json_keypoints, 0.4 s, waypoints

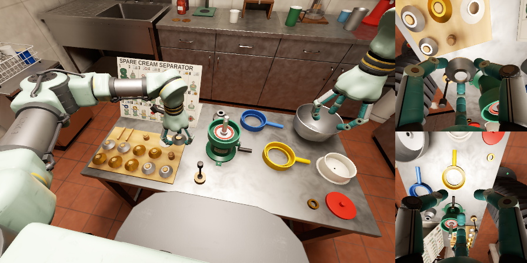R 504 -299 1070, 0 0 -100, -89 45 0, 53, tips 0 -35 147, 30 17 146, -30 18 147. L 471 159 900, 0 -1 -100, 98 21 0, 53, tips 0 34 147, 30 -17 147, -30 -18 147. Base. Head 11 50. Camera 102 14 1410, 63 12 -77, 19 -98 0
{"right": {"points": [503.8, -299.7, 1189.6, 536.9, -315.9, 1069.6, 471.4, -283.0, 1069.5], "thumb": [0.0, -34.8, 146.6], "index": [29.8, 17.1, 146.4], "middle": [-30.0, 17.6, 146.9]}, "left": {"points": [470.8, 159.5, 1020.3, 506.7, 166.3, 900.3, 435.5, 151.0, 900.2], "thumb": [0.0, 34.0, 146.8], "index": [30.0, -17.3, 146.5], "middle": [-30.0, -17.5, 146.7]}, "base": [0.0, 0.0, 0.000], "head": [0.187, 0.874]}

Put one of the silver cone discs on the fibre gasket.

{"right": {"points": [503.8, -300.4, 1189.3, 536.9, -316.7, 1069.4, 471.3, -283.6, 1069.3], "thumb": [0.0, -34.4, 146.5], "index": [29.9, 17.0, 146.4], "middle": [-30.7, 17.4, 146.4]}, "left": {"points": [521.3, 41.9, 1115.1, 549.9, 48.3, 995.1, 492.9, 36.0, 995.0], "thumb": [0.0, 28.3, 145.3], "index": [23.2, -12.7, 144.7], "middle": [-23.3, -13.4, 145.0]}, "base": [0.0, -0.1, 0.000]}
